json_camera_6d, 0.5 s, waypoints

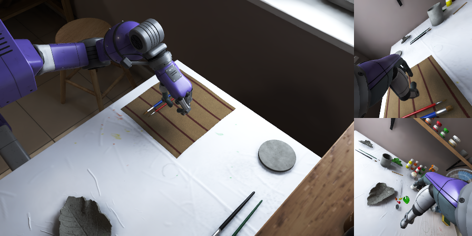R -358 94 595, 0 62 78, 63 61 -48, 96, tips 15 -12 123, 21 106 124, 4 106 125, -13 107 122. L -4 -24 985, 4 65 76, -74 -50 46, 8, tips 17 -30 106, 18 -64 108, 7 -43 74, -10 -40 66. Base. Camera 1552, 0 -62 -78
{"right": {"position": [-0.358, 0.094, 0.595], "rotation": [0.775, -0.494, 0.395, 0.632, 0.608, -0.480], "gripper": 0.096, "thumb": [0.015, -0.012, 0.123], "index": [0.021, 0.106, 0.124], "middle": [0.004, 0.106, 0.125], "ring": [-0.013, 0.107, 0.122]}, "left": {"position": [-0.004, -0.024, 0.985], "rotation": [-0.673, 0.580, -0.459, -0.738, -0.497, 0.456], "gripper": 0.008, "thumb": [0.017, -0.030, 0.106], "index": [0.018, -0.064, 0.108], "middle": [0.007, -0.043, 0.074], "ring": [-0.010, -0.040, 0.066]}, "base": [0.000, 0.000, 0.000]}

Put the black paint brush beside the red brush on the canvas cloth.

{"right": {"position": [-0.358, 0.094, 0.595], "rotation": [0.775, -0.494, 0.394, 0.632, 0.608, -0.479], "gripper": 0.096, "thumb": [0.015, -0.012, 0.123], "index": [0.021, 0.106, 0.124], "middle": [0.004, 0.106, 0.125], "ring": [-0.013, 0.107, 0.122]}, "left": {"position": [0.068, 0.125, 0.862], "rotation": [-0.687, 0.572, -0.449, -0.726, -0.505, 0.466], "gripper": 0.008, "thumb": [0.017, -0.031, 0.107], "index": [0.018, -0.063, 0.108], "middle": [0.007, -0.043, 0.074], "ring": [-0.010, -0.040, 0.065]}, "base": [0.000, 0.000, 0.000]}
